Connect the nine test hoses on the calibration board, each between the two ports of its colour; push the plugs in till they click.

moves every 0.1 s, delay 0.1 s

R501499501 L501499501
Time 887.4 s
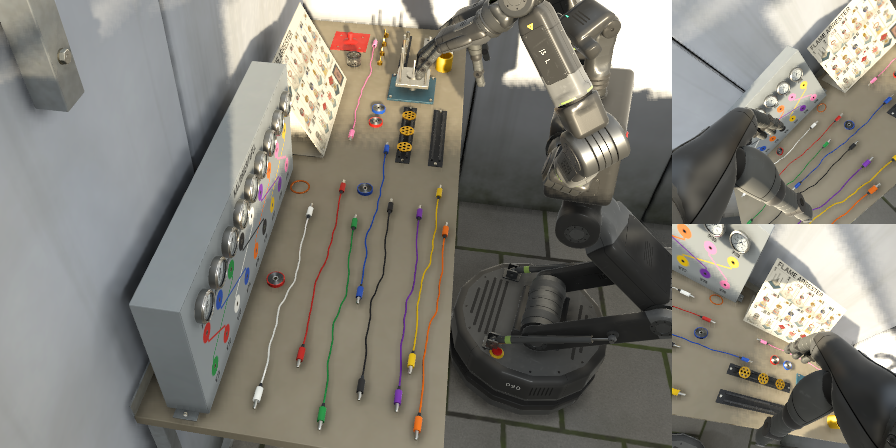C545 R578710606500600500408500539096t515488623i521606624m504606625r487607622l472604602e638680665 L556679530500600500592500461096t515512623i521394624m504394625r487393622l472396602e617686484

Lm500502500
Li498500500m500519499r500511501l500502501
Li496500500m500544485r500542494l502524507
R500500501 Li495500500m502556462r502564467l506554496
Lm502542456r503552448l507562468
Li498500500m502518468r502525456l504538454
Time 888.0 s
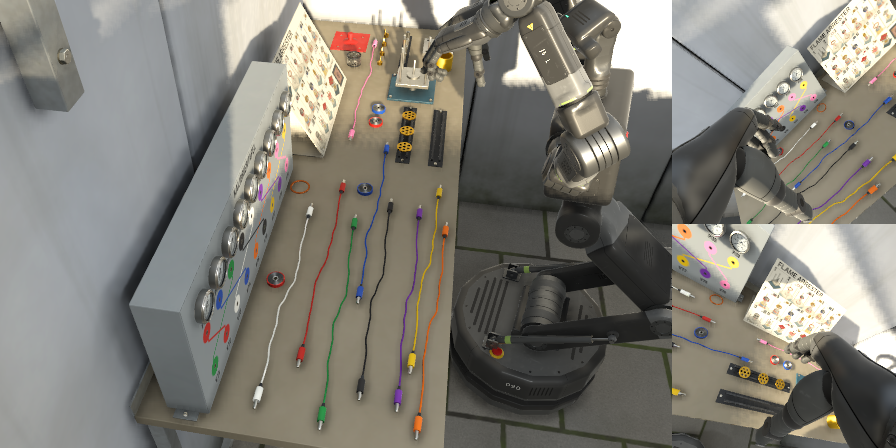C545 R578710606500600500408500539096t515488623i521606624m504606625r487607622l472604602e638680665 L557679530500600500592500461076t515512623i517395624m505447600r488449604l476436606e617686483

Lm501504486l502512462
Lm500501494r500500495l500500484
Lm500500496r500499495l501500495
Rm500498500 Lm500500497
Ri498500500m500481499r500489501l500498501
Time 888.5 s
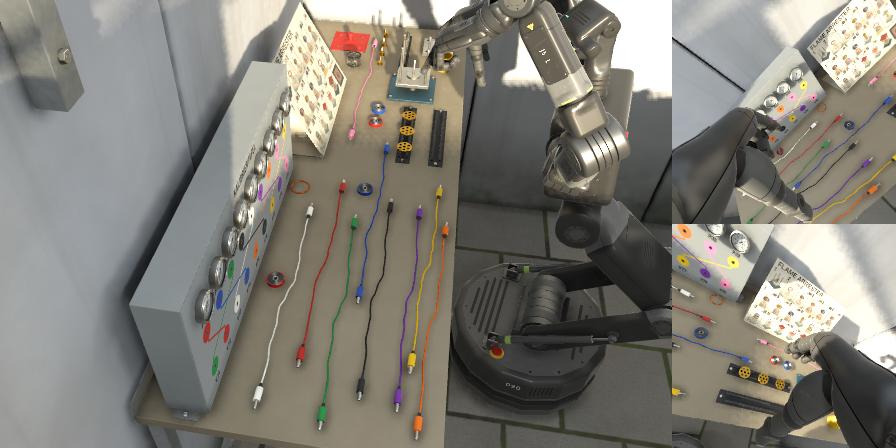C545 R578710606500600500408500539096t515488623i521606624m504606625r487607622l472604602e638680665 L557678529500600500592500461072t515512623i516395624m506456576r490460568l479461561e617686483

Ri496500500m500456485r500458494l502476507 Ll500500499
Ri495500500m502444462r502436467l506446496
Rm502458456r503448447l507438468
Ri498500500m502481468r502475456l504462454
Rl502488462
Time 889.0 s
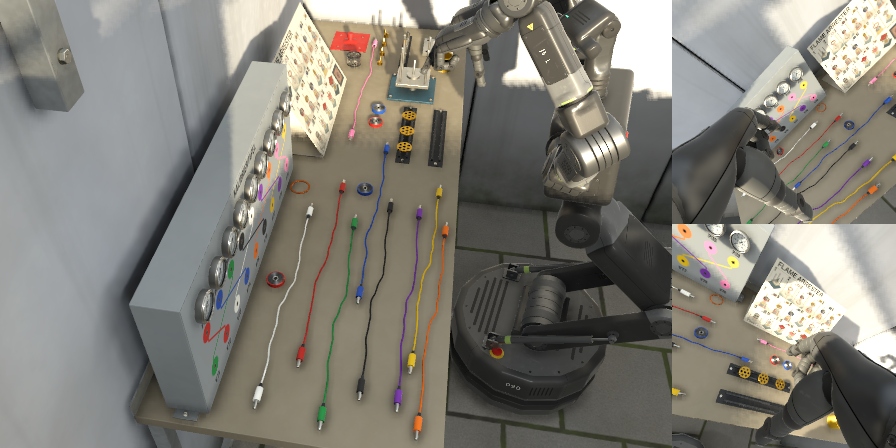C545 R578710606500600500408500539072t515488623i516604624m506545586r490540581l478542587e638680665 L557678529500600500592500461072t515512623i516395624m506456575r490460566l479461560e617686483

Rm500499494l500500484
Rm500500495r500501495l501500495
B500502500
B499506502
Rl500500499 B499513503
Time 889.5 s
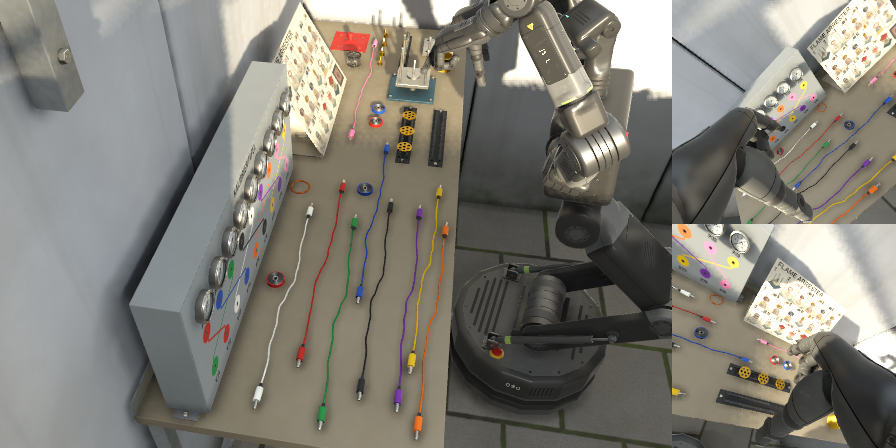C545 R578710606500600500408500539071t515488623i516605624m506543574r490540567l479539560e638680664 L557678529500600500592500461072t515512623i516395624m506456575r490460566l479461560e617686483

B498520505
B498527506
B497533508
B497538510
B496543511
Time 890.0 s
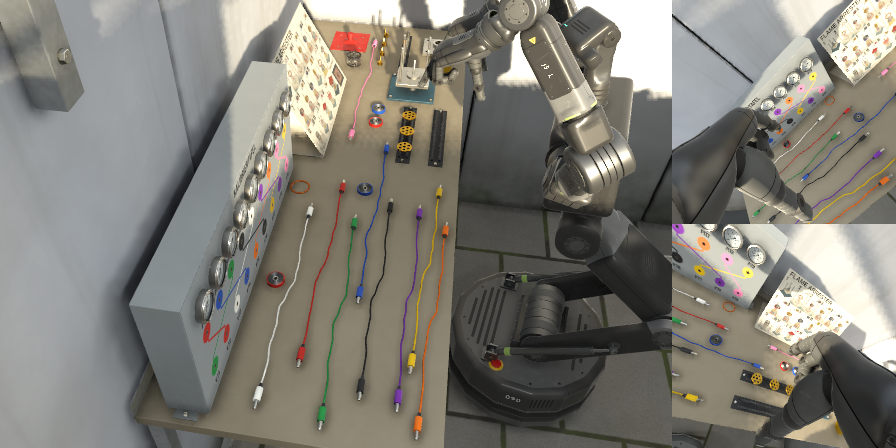C545 R573710592500600500407500537071t515488623i516605624m506543574r490540566l479539560e633680653 L554678515500600500593500463072t515512623i516395624m506456575r490460566l479461560e615686472

B495548512
B495553513
B495557514
B494560514
B494562515
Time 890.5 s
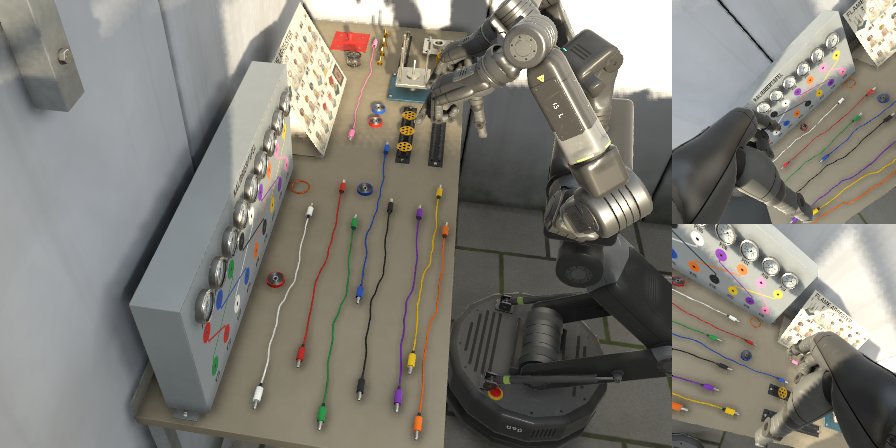C545 R565710561500600500405500533071t515488623i516605624m506543574r490540566l479539560e622680627 L549678484500600500595500468072t515512623i516395624m506456575r490460566l479461560e613686445

B494563515
B494565516
B493565516
B494565516
B494564516
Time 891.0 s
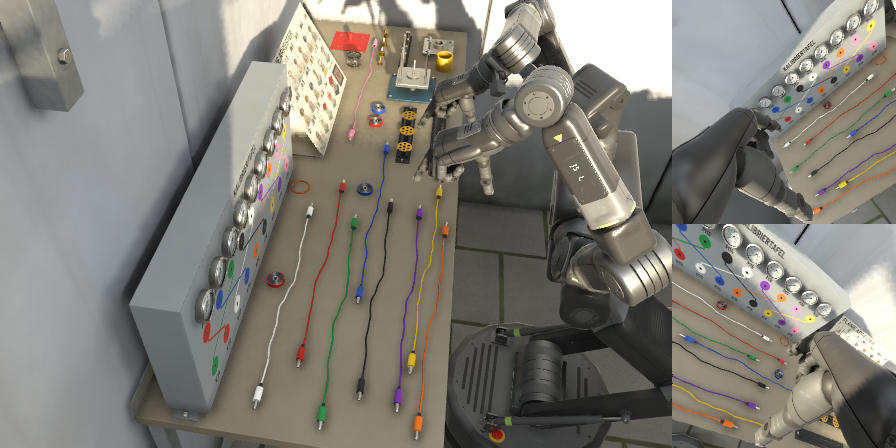C545 R557710523500600500404500527071t515488623i516605624m506543574r490540566l479539560e610680592 L545679444500600500596500473072t515512623i516395624m506456575r490460566l479461560e612686410

B494563516
B494560515
B495557514
B495554513
B495550512
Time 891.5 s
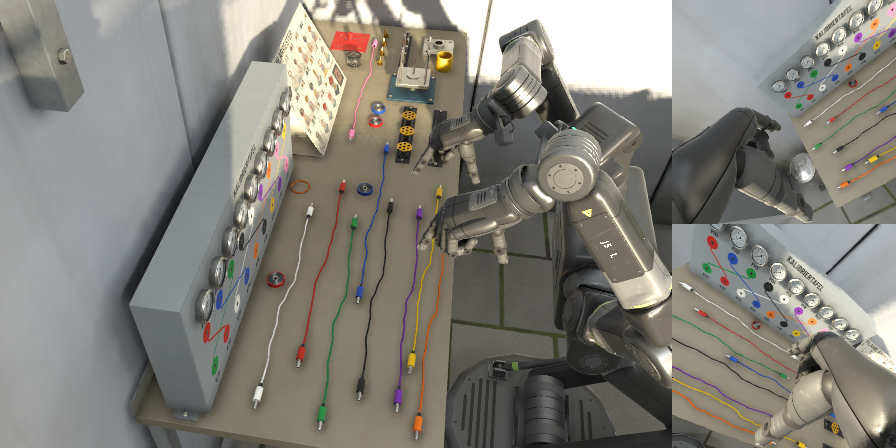C545 R551710486500600500402500522071t515488623i516605624m506543574r490540566l479539560e601680558 L544679407500600500598500478072t515512623i516395624m506456575r490460566l479461560e612686376

B495544511
B496539510
B497534508
B498528506
B498522505
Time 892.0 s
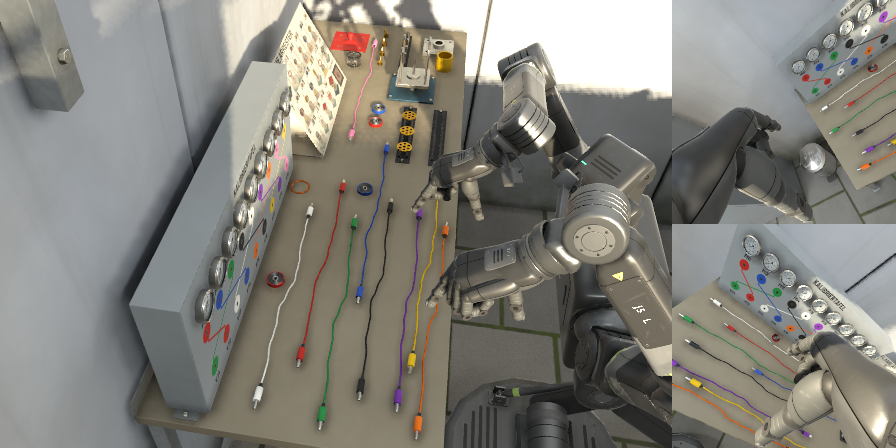C545 R549710462500600500402500518071t515488623i516605624m506543574r490540566l479539560e595680534 L545678383500600500598500482072t515512623i516395624m506456575r490460566l479461560e613686353

B499515504
B499509503
hold
hold
L500499502
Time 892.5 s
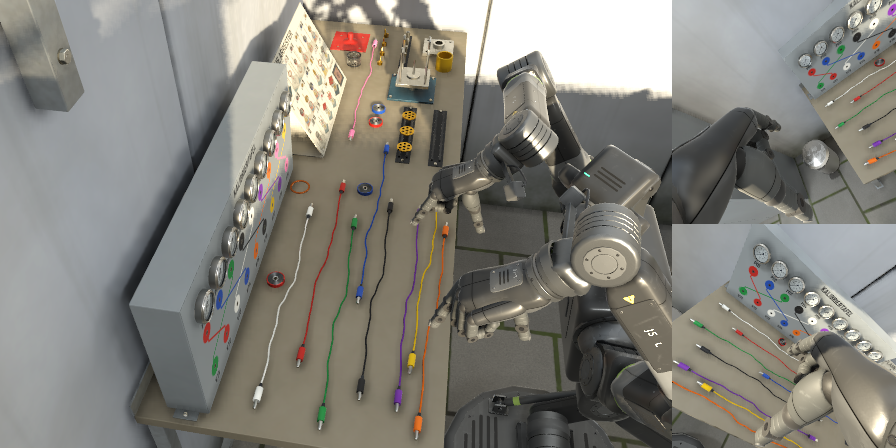C545 R548710455500600500402500517071t515488623i516605624m506543574r490540566l479539560e594680527 L545678376500600500599500483072t515512623i516395624m506456575r490460566l479461560e614686345

hold
hold
hold
hold
hold
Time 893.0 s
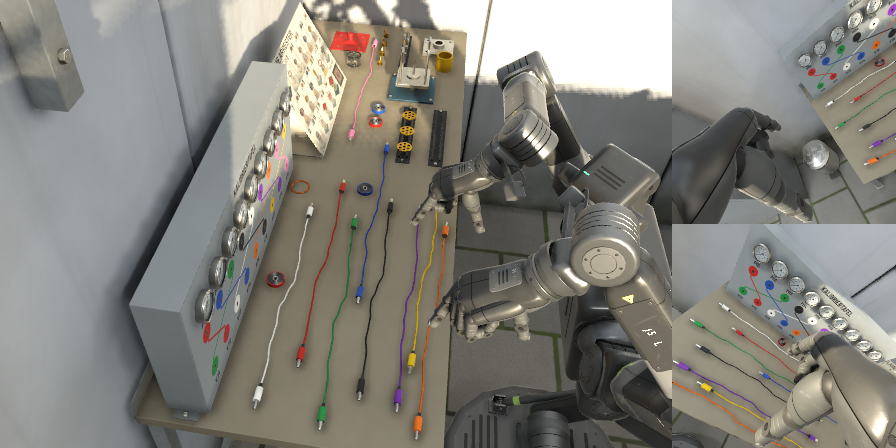C545 R548710455500600500402500517071t515488623i516605624m506543574r490540566l479539560e593680526 L545679376500600500599500483072t515512623i516395624m506456575r490460566l479461560e614686345

hold
R500502501e494505499 L499501502
R498508501e482519499 L498508501e496509499
R497518501500500499500e470534499 L496517501500500499500e493519499
R496527502e465544499 L495526501e492527498
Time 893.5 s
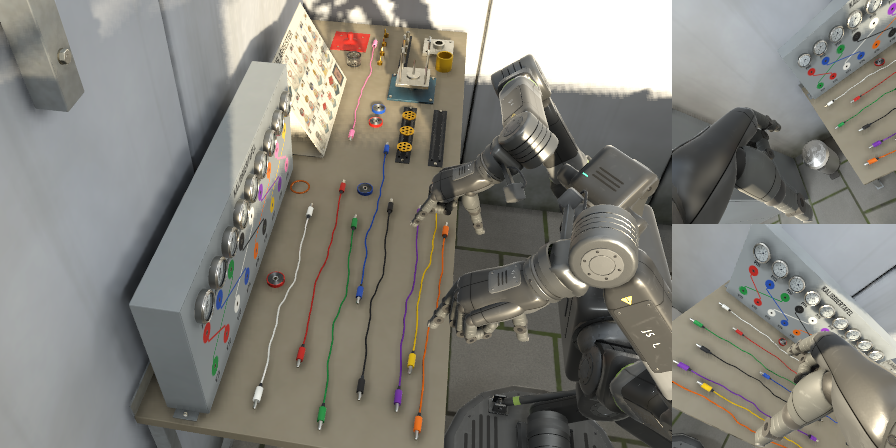C545 R548712456500600500401500517071t515488623i516605624m506543574r490540566l479539560e591682526 L544681376500600500599500483072t515512623i516395624m506456575r490460566l479461560e614687345

R496532502500500499500e466547498 L495531502e492531496
R498528502e472542497 L498527502e493531498
R500523501e477538495 L501523502e492529500
R502521501e480535494 L503521502e492529501
R503523501e484532495 L503523501e493530500
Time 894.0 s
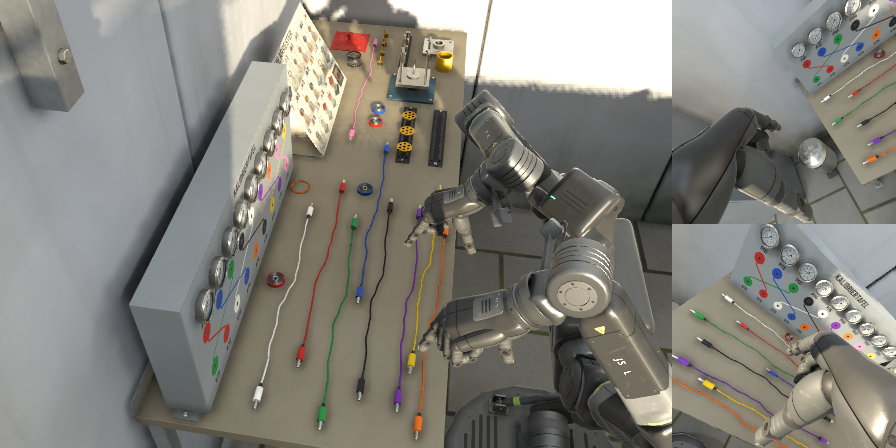C545 R546725456501600500402501517071t515488623i516605624m506543574r490540566l479539560e576703526 L542694377501600500599499483072t515512623i516395624m506456575r490460566l479461560e610701344

R503521501e491525497 L503521500e493529501
R504514500500500501500e497518497 L505515500e494526505
R506505500e502509497 L507505500500500501500e497516506
R506499500 L507498501e499507503
Le501500500
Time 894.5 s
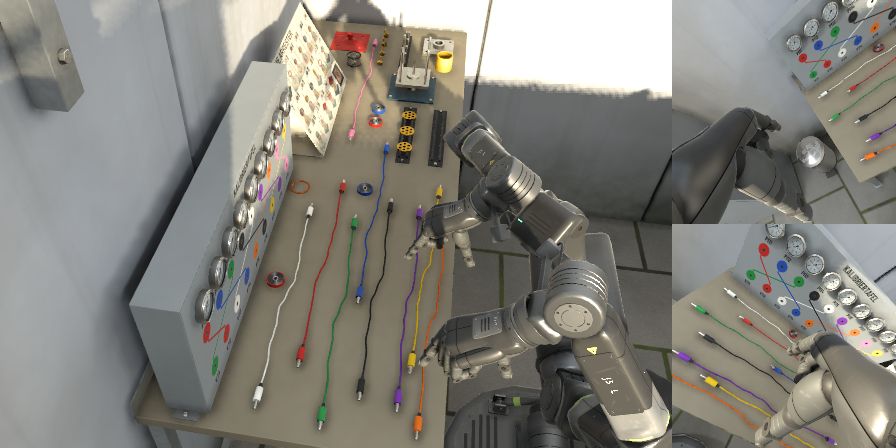C545 R547733456500600500402500517071t515488623i516605624m506543574r490540566l479539560e572715525 L544702376500600501599500483072t515512623i516395624m506456575r490460566l479461560e607714345

hold
hold
hold
R496504508502500500500t500504501i500496501e503499505 L490515498503498504500t500496501i500504501
R494509515504500500500t500510501i500491501e508496512 L481531494506495508500t500490501i500509501
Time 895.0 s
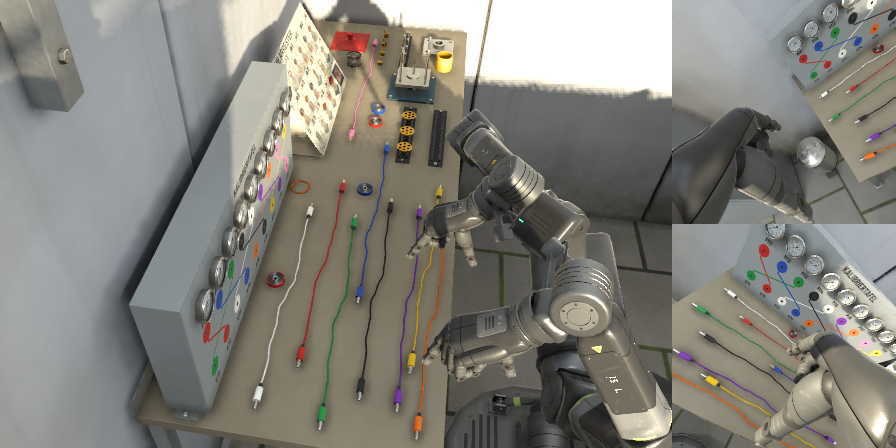C545 R548733455500600500401500517071t515488623i516605624m506543574r490540566l479539560e573714524 L544702376500600501599500483072t515512623i516395624m506456575r490460566l479461560e607714345

R488518525507500500500t500511501i500489501e513494521 L473543490509493511500t500489501i500511501
R483524533510500499500t500513500i500487500e516493526 L472545489510493512500t500487500i500513500
R479530543512500498500t500512500i500487500e510501528 L471547490510493513500t500488500i500513500
R477532546513500499500t499513500i499487500e501509526 L470548491510493513500t499487500i499513500
R476534547513500499500t500514500i500487500e494516524 L470546491510493513500t500486500i500513500
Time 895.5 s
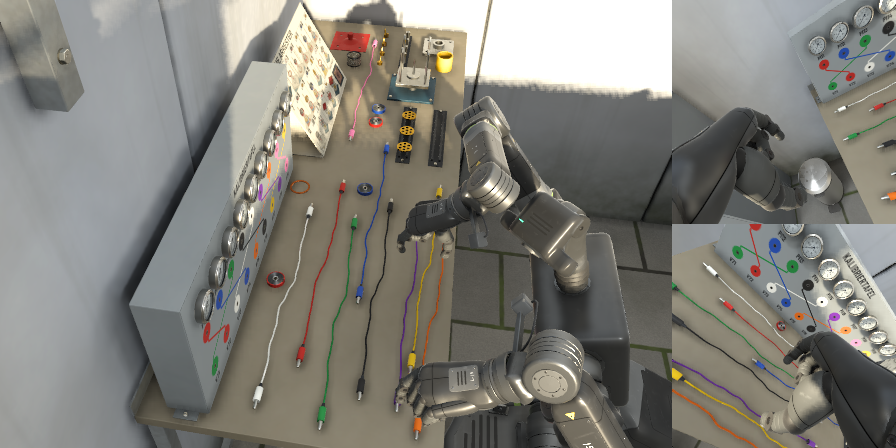C545 R541743471502599515401499517044t515506624i516586625m506543574r490540566l479539560e578712534 L530723372480597515598520496044t515494624i516414625m506456575r490460566l479461560e606734330

R476533546514500499500t500513500i500488500e493516522 L471543492509493512500t500487500i500512500
R477533546514500499500t500510500i500488500e494517521 L474540493508494510500t500490500i500512500
R478533545514500499500t500509500i500489500e496515519 L476537496507496509500t500491500i500511500
R478533546514501499500t500508500i500491500e503508517 L475536499506498509500t500492500i500509500
R477532545514500499500t500509500i500495500e504506515 L472535502504501509500t500491500i500504500
